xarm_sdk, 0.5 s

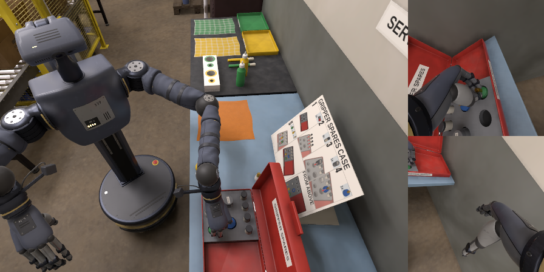R 514 -250 239, 0 0 -100, 100 0 0, 96, tips 15 -12 123, 21 106 124, 4 106 125, -13 107 122, -28 104 102. L 701 135 53, 0 0 -100, -94 34 0, 4, tips 15 -36 124, 23 -56 125, 6 -54 125, -10 -43 56, -22 -42 51. Base. Camera 897 -18 880, -52 35 -78, 60 80 -4
right.set_servo_cartesian([514.2, -250.1, 239.1, -180.0, 0.0, 90.0])
right.set_gripper_position(850)
right.move_thumb(14.9, -12.0, 123.1)
right.move_index(21.1, 105.6, 124.2)
right.move_middle(3.9, 106.3, 125.3)
right.move_ring(-12.5, 106.7, 121.6)
right.move_little(-28.1, 104.4, 102.2)
left.set_servo_cartesian([701.2, 134.6, 52.6, -179.9, 0.1, -109.8])
left.set_gripper_position(36)
left.move_thumb(15.0, -36.0, 124.3)
left.move_index(23.3, -56.3, 124.9)
left.move_middle(5.6, -53.8, 124.9)
left.move_ring(-10.0, -42.9, 56.0)
left.move_little(-22.0, -41.8, 50.7)
base.move(0.0, 0.0, 0.0)

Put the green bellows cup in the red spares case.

right.set_servo_cartesian([514.6, -250.1, 238.9, -180.0, 0.0, 90.0])
left.set_servo_cartesian([701.5, 134.9, 51.5, -180.0, 0.1, -109.8])
left.set_gripper_position(88)
left.move_thumb(14.9, -32.3, 124.5)
left.move_index(23.7, -59.3, 125.1)
left.move_middle(5.7, -57.2, 125.2)
left.move_ring(-10.2, -43.1, 55.9)
left.move_little(-21.6, -41.8, 50.6)
